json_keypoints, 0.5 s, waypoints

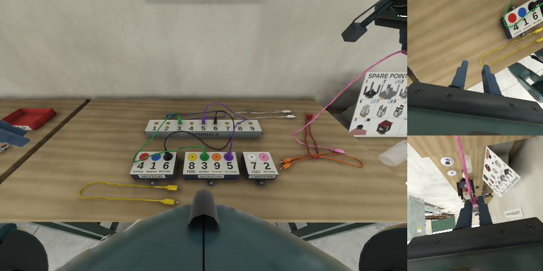R 444 -451 357, 10 -75 -65, 99 12 1, 14. L 322 419 211, 25 -22 -94, -66 -75 0, 30. Base. Head 0 46. Camera 110 0 432, 70 0 -72, 0 -100 0
{"right": {"points": [432.3, -360.9, 435.2, 427.4, -452.8, 356.4, 460.7, -448.9, 356.9]}, "left": {"points": [292.7, 445.3, 324.7, 306.1, 400.8, 211.4, 338.8, 437.9, 211.5]}, "base": [0.0, 0.0, 0.000], "head": [0.000, 0.798]}

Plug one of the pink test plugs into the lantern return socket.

{"right": {"points": [445.6, -337.2, 547.4, 471.9, -428.1, 472.9, 490.5, -420.8, 473.3]}, "left": {"points": [292.9, 445.7, 324.4, 306.0, 400.8, 211.1, 339.0, 437.8, 211.1]}, "base": [0.4, -0.4, 0.000], "head": [0.002, 0.797]}
